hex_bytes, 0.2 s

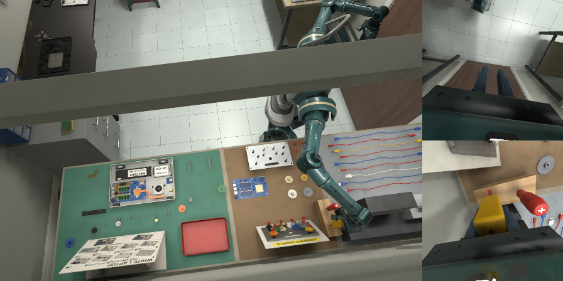R 585 1355 146, 0 100 -1, -15 1 99, 42. L 870 1264 1190, 0 100 1, -6 -1 100, 22. Base. Camera 1529, -3 92 40, 100 3 0

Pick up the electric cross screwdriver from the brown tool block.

7F67FB78C8108117FFB59800800800800800800CD1800800800
